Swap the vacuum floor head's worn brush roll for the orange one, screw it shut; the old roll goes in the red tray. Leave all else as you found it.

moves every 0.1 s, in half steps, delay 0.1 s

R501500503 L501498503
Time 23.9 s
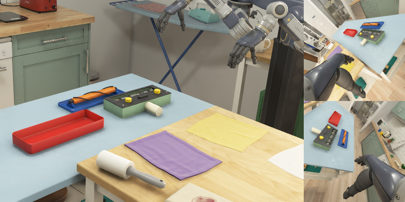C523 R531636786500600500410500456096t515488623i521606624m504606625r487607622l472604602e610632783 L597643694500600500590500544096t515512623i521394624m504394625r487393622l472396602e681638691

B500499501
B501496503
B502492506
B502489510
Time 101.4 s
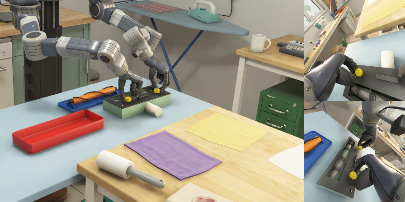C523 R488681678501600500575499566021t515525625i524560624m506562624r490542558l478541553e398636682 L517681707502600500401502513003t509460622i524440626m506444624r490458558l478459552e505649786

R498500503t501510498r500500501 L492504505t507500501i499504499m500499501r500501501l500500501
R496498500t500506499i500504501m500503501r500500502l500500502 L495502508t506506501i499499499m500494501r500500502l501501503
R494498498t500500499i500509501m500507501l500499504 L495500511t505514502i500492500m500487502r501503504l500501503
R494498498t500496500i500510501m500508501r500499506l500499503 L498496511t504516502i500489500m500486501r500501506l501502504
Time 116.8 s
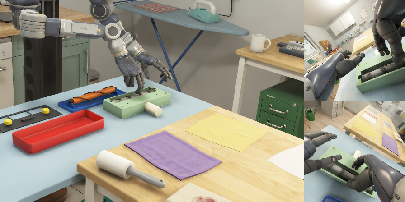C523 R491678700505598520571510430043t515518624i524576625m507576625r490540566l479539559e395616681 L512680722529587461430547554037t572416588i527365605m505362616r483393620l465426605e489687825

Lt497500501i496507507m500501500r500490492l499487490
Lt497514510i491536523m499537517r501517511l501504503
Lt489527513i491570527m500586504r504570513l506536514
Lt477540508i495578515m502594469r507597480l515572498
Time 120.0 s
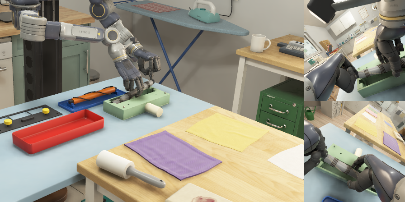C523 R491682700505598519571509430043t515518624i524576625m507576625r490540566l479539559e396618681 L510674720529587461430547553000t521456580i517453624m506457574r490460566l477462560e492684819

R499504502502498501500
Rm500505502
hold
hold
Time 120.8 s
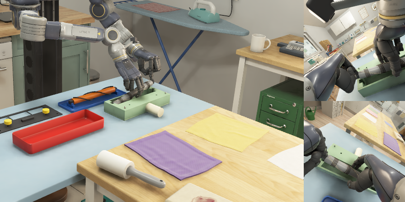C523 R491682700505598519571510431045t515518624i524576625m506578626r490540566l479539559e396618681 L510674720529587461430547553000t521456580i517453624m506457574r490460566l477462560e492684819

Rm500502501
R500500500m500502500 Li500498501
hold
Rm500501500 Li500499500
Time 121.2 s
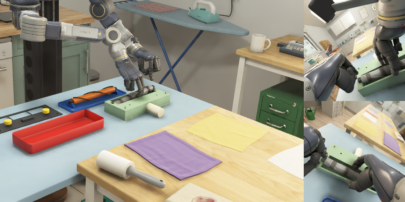C523 R492682699505598519571510431044t515517624i524576625m506577626r490540566l479539559e396619681 L509674720529587461430547553000t521456580i517453624m506457574r490460566l477462560e492684819

Rt500505500i500495500m500495500
Rm500494500
Rt500505500i500495500m500494499
R498500503t500504500i500495500m500493499
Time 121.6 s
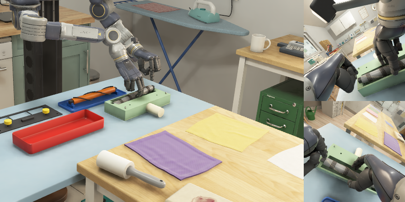C523 R492682699505598519571510431037t515521625i524573625m506574626r490540566l479539559e396619681 L510674720529587461430547553000t521456580i517452624m506457574r490460566l477462560e492684819

Rt500504500i500495500
Rt499504500i500495500m500495500
Rt499505500i500495500m500501500
Rt500505500i500495500m500501500
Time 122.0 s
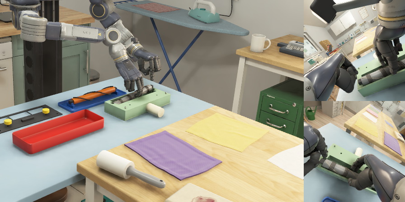C523 R492682699505598519571510431028t515525625i524567625m506569626r490540566l479539559e396619681 L510674720529587461430547553000t521456580i517452624m506457574r490460566l477462560e492684819

Rt500505500i500499500
Rt500505500
Rt500505500
Rt500505500
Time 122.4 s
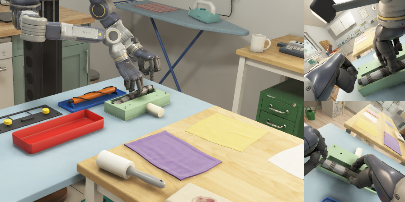C523 R492682699505598519571510431022t515531625i524566626m506570626r490540566l479539559e396619681 L510674720529587461430547553000t521456580i517452624m506457574r490460566l477462560e492684819

Rt500502499i499496499m500498499
Rt501506497i499494498m500495498r500500499l500500499
Rr500500498l500501498
Rt500507498i499494499r500500497
Rt500506499m500497500l500501498
Rr500501498
hold
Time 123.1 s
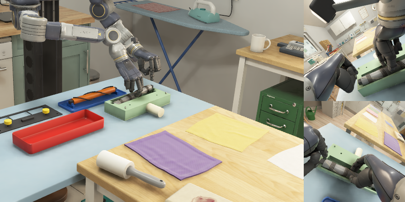C523 R492682699505598519571510431017t515534624i524564626m506568625r490540563l479540557e396619681 L510674720529587461430547553000t521456580i517452624m506457574r490460566l477462560e492684819

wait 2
L501500503
R497500501 L503496507
R497496501 L505490510500494500500
R497488501 L509480513500492500500
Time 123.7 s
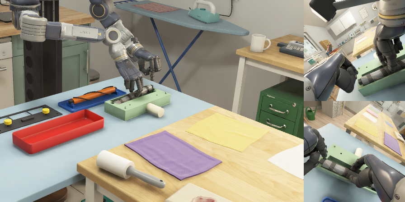C523 R492682699505598519571510431016t515534624i524564626m507568625r490541562l478540557e396619681 L510674720529587461430547553000t521456580i517452624m506457574r490460566l477462560e492684820

R499476502i500496499m500497499e499484502 L514470519
R499460502t500503499e496474502 L519460526
R499442502t500503499i500498499m500498499r500500499l501500499 L521452527
R499444502t500495502i500501501m500500501r500499504l500499503 L517456522
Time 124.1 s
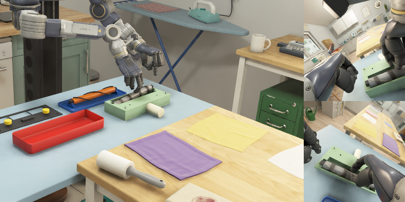C523 R492677699505598520571510431008t515540623i523560625m506565624r490541562l478540557e396615681 L514668724530587462428547551000t521456580i517452624m506457574r490460566l477462560e495682819

R499468502t500498502i500498501m500497501 L507474511
Rl500499503 L501492503
Rt500503500i500495500m500495500
Rt500504500i500495500m500495500
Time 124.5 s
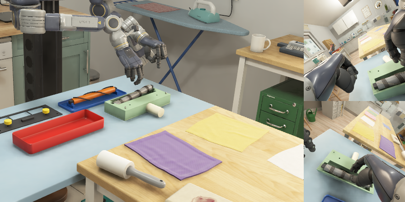C523 R492670699505598519571510431008t515538624i523558625m506563625r490540566l478539559e395612682 L516662727530588462428547551000t521456580i517452624m506457574r490460566l477462560e497679819

Rt500504500i500495500m500495500
Rt500488500i500511500m500506500 L494506498
Rt500478500i500521500m500516500 L489520491
R496508500t500478500i500521500m500517500 L484532485
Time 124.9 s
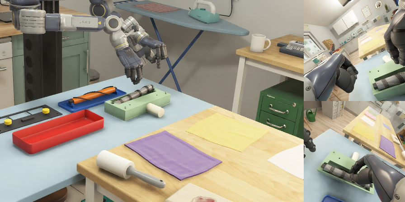C523 R492670699505598520571510431002t515540624i524555626m506559625r490540566l479539560e395612682 L516663727530587462428547551000t521456580i517452624m506457574r490460566l477462560e497680819

R495524497500496500500 L480540480e483514501
R494536494500494500500 L481538481e485512502
R496534495 L484532485e486512500
R497524498501496498500 L488520493e491510499
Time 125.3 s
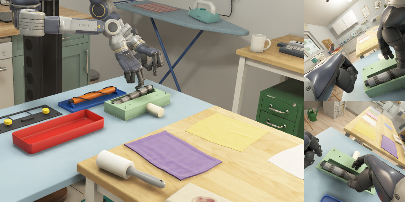C523 R491675699504598520573511432042t515518624i524576626m507575625r490540566l479539560e395615681 L512671723530587462428547551000t521456580i517452624m506457574r490460566l477462560e493683819

R497510501 Le498504499
L497500501
hold
L499498502
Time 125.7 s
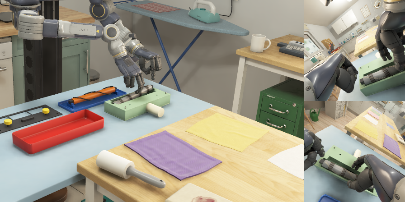C523 R491678698504598520574511434043t515518624i524576626m507576625r490540566l479539560e394617680 L511674721530587462428547551000t521456580i517452624m506457574r490460566l477462560e492684819

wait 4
L501498503
hold
hold
hold
R502514497500496500500 L491512504500496500500
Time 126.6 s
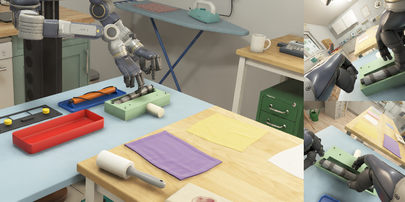C523 R491678698504598520574511434043t515518624i524576626m507576625r490540566l479539560e394617680 L511674722530587462428547551000t521456580i517452624m506457574r490460566l477462560e492684819

R504528493500494500500 L485526505500492500500
R502526494 L488528504
R499514497498498499500 L494522501
R497506501 L497516501
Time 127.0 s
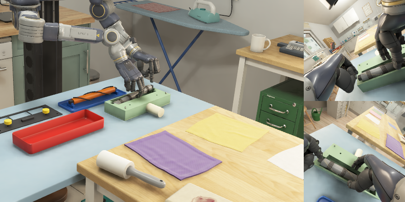C523 R492682697504598521576511436042t515518624i524576626m507575625r490540566l479539560e394620680 L509678722532587463426547548000t521456580i517452624m506457574r490460566l477462560e489687820

Rm500503501 L498508499
L495504497
L494502494
Rm499504502 L493502496i499497501
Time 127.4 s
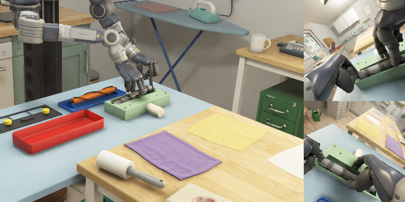C523 R492682697504598520576509436042t515518624i524576626m507574624r490540566l479539560e394620680 L509680722532587463426547548000t521456580i517452624m506457574r490460566l477462560e488688820

L493500496
R497504501m499505502 L494494494
Rm500505502 L497488493i500499500
Rm500506502 L499482490i500501500
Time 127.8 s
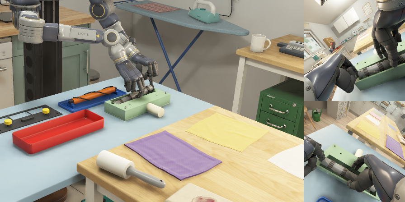C523 R492682697504598519576509436042t515518624i524576626m506574625r490540566l479539560e394620680 L509680721532588464426547548000t521456580i516448626m506457574r490460566l477462560e488687819

L500480488i500502500
L500478488i501505499e520482484
Rm501507503 L498476489e520482484
L495484492i501506498
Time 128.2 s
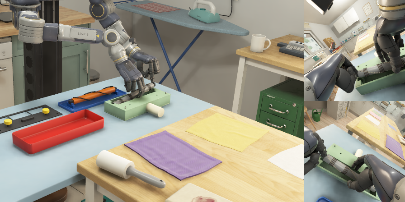C523 R492682697504598519576509436042t515518624i524576626m506574625r490540566l479539560e394620680 L509676720532588464426547548000t521456580i516448626m506457574r490460566l477462560e491685816

Rm501508503 Li501508497
R497506501 L493498496
Rm500509502
Rt500505500i500495500m500499502
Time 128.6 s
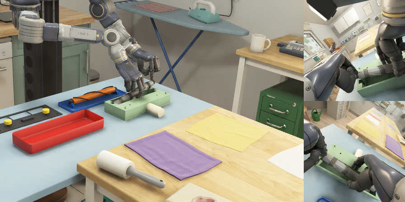C523 R492682697504598519576509436042t515518624i524576626m506574625r490540566l479539560e394620680 L510674719532588464426547548000t521456580i517453624m506457574r490460566l477462560e492683815

Ri500494500m500496501
Rt500505500i500494500m500495500
R494506501t500504500i500494500m500494500
Rt500504500i500494500m501500500
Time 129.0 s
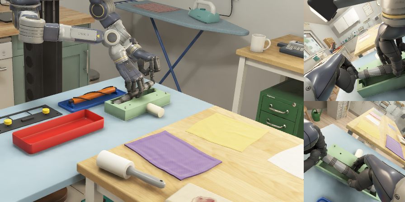C523 R492683697504598519576509436032t515522624i524570626m506569625r490540566l479539560e394620680 L510674719532588464426547548000t521456580i517453624m506457574r490460566l477462560e492683815

Rt500504500i500494500m500501500 Li501504498
Rt500505499i500497499m500498499
R496502502t501512497i499494498m499493498r500500497l500501498
Rt502520494i499490497m499490497l501500497
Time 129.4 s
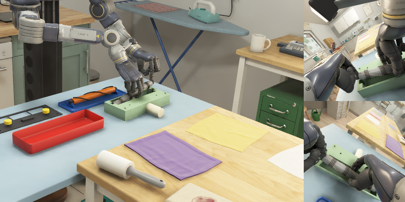C523 R492683697504598519576510436029t515524625i524567626m506568625r490540566l479539560e394620680 L510674719532588464426547548000t521456580i518456623m506457574r490460566l477462560e492683815

Rt503521494i499489497m500490497 Li500502499
Rt503521494i499488497m500489497r500500497l501501497
Rl501500498 Li500503499
Rr500500497l500500498
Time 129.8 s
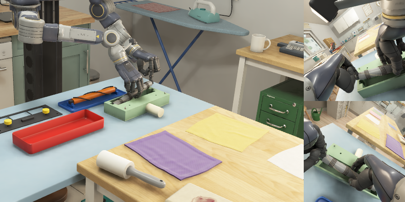C523 R492683697504598520576510436027t514525624i524566626m506567625r491540562l479540556e394621680 L509674719532588464426547548000t521456580i518457622m506457574r490460566l477462560e492683815

Rt504521494i498489497r500500497l500500498 Li501504498
Li501504498
Rr499501497l500501498 L497498501
L498498503i500503498
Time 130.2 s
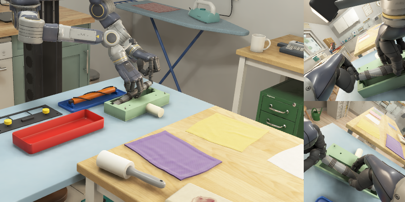C523 R492683697504598520576510436027t514525624i524566626m506567625r491540559l479540554e394621680 L510674719532588464426547548000t521456580i519459621m506457574r490460566l477462560e492683815

R500496504 L504492509i500503499
R500490504t505522494r500501499l500501498e503490502 L511482516
R499476502 L518470523i500500501
R499464502 L522462528i499494503
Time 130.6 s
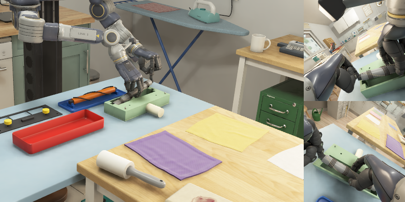C523 R492682697504598520576510436027t515525624i524566626m506567625r490541557l478541552e394620680 L511672721532588463426547549000t521456580i519461621m506457574r490460566l477462560e493683816

R497448501m499489496r500501499 L520454529i499494503
R497438501 L517452525e525478506
R497458501 L509468515i499498501e519482503
R499484502 L503488507
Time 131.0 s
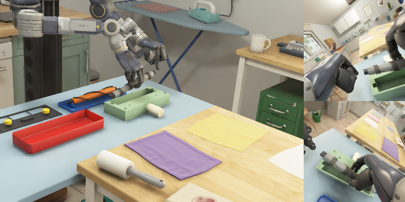C523 R492671697504598520576510436027t517524624i523566626m506566625r490542556l478541551e393615681 L516663726532587463426547548000t521456580i518455624m506457574r490460566l477462560e497680818

L500500500500500500500i500498501
L500500500
Li500499500
R494498498t501522494m500491497r500501500
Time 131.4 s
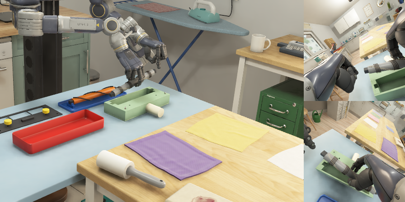C523 R492670697504598520576510436027t517524624i523566626m506566625r490542556l478541551e393614681 L516663726531588463426547549000t521456580i518453624m506457574r490460566l477462560e498679818

R482498484498500499500
R469498464494500498500e468494491
R451498443492500497500e446494487 Li500498501
R438496430490500496500e430496487
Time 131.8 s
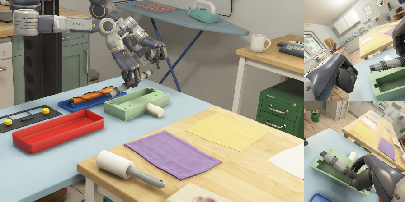C523 R487670691504598517576508436027t517524624i523566626m506566625r490543556l478541551e389614680 L516662726531587463426547549000t521456580i518454624m506457574r490460566l477462560e498679818

R433496422490500496500e427502489
R434496420489500498500e424504492
R435498423489502498500t500522493m500491496e427506496
R435498423488500497500e429508500
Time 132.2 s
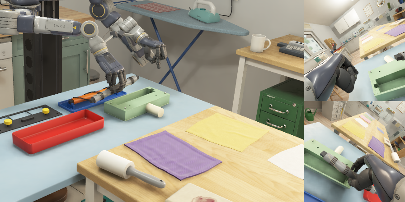C523 R473670674507599510576501435027t516524624i523566626m506566625r490543556l478541551e373613677 L516662726532587463426547549000t521456580i518452625m506457574r490460566l477462560e498679818

R435496423488500497500e431508504
R433496422490500496500e436510507
R435498423490500496500e437510510
R436498422489502495500e443512511
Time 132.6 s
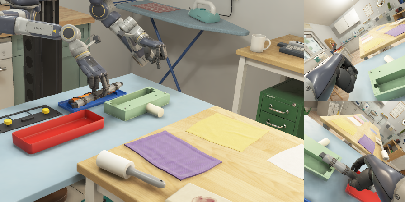C523 R459670656509600502576494435027t515524624i524566626m507566625r490543556l478541551e357615678 L516663726532587463426547549000t521456580i518452625m506457574r490460566l477462560e498679818

R435496423488502497500e448516512
R435496423488500497500e452522512
R435498423488500497500e455518514
R435502423489500498500e464524512
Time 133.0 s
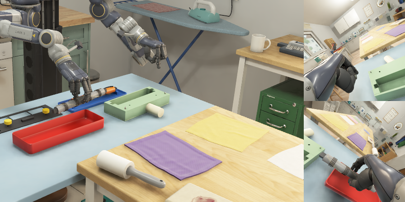C523 R445670639512599493576486436027t515524624i524566626m507566625r490543556l478541551e344618681 L516662726532587463426547549000t521456580i518452625m506457574r490460566l477462560e497679818

R441518429490500496500e469530511
R449532439490500496500
R460534455
R475526472496502500500
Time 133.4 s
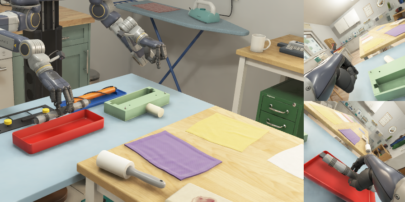C523 R432675623514598486575481437027t515524624i524566626m507566625r490543556l478541551e337625684 L516663726532587463426547549000t521456580i518452625m506457574r490460566l477462560e498679818

R487512487
R497502498498500499500
hold
hold
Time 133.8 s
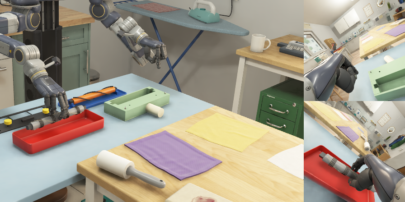C523 R430678620514598485575479437027t515524624i524566626m507566625r490543556l478541551e336628685 L516662726532587463426547549000t521456580i518452625m506457574r490460566l477462560e498679818

hold
hold
R501496506
R503496507
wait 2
